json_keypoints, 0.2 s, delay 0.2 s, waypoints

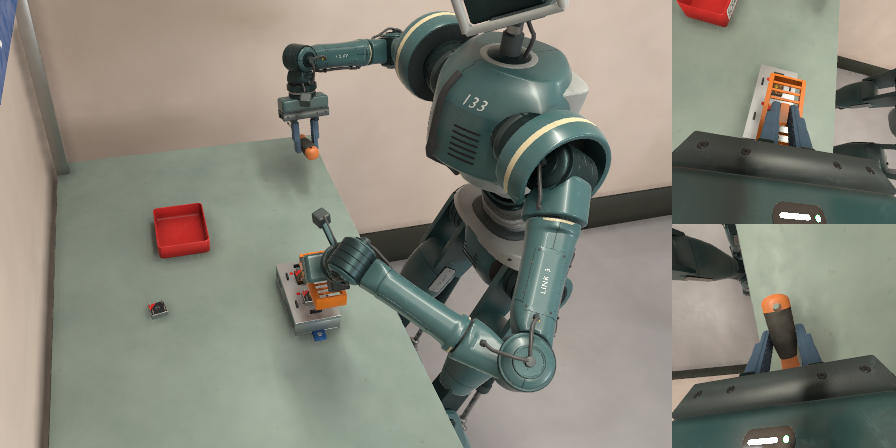R 281 -366 110, -1 27 -96, 100 2 0, 32. L 392 73 132, -4 -71 -71, -100 6 0, 13. Base. Camera 726 953 1000, -29 -72 -63, -94 34 4
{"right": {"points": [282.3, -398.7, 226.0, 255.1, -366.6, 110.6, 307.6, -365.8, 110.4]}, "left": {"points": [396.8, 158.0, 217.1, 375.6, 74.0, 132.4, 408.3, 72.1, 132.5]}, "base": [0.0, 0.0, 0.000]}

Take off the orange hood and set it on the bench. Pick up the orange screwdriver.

{"right": {"points": [328.3, -347.9, 254.7, 320.8, -288.0, 150.5, 340.8, -288.9, 150.5]}, "left": {"points": [367.1, 253.8, 217.0, 352.8, 169.2, 132.5, 372.8, 168.2, 132.5]}, "base": [0.2, -0.3, 0.000]}
